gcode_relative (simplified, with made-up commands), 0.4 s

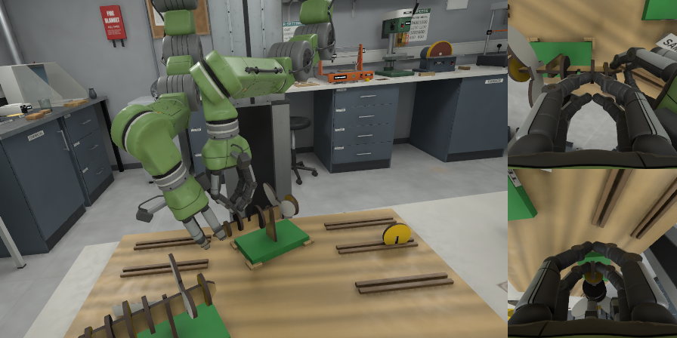R 512 -139 91, -13 31 -94, -94 -35 1, 0, tips 19 -6 146, 18 7 146, -18 10 147, -18 -8 148. L 477 -90 146, -3 1 -100, 39 -92 -2, 0, tips 19 7 147, 18 -8 146, -18 -8 147, -18 8 146. Base. Camera 1011 -63 442, -92 4 -39, 7 99 -8

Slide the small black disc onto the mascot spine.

T2 G91 G1 X-2.4 Y-1.7 Z-9.0 A0.5 B0.3 C0.0 S0.3
T2 M100 (thumb) 0.0 -10.0 -4.5
T2 M100 (index) 0.0 13.9 -6.4
T2 M100 (middle) 0.0 14.1 -7.0
T2 M100 (ring) 0.0 -14.3 -6.5
